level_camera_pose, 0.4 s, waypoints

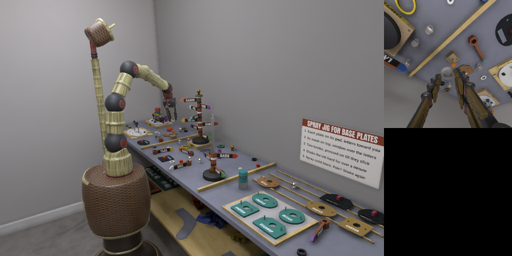R -175 564 2207, 7 90 42, -99 0 16, 32. Base. Camera 761, -1 28 96, 100 5 0
R456641802507590542401500516032 B500500500

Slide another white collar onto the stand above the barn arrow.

R459629766517591539409500541026
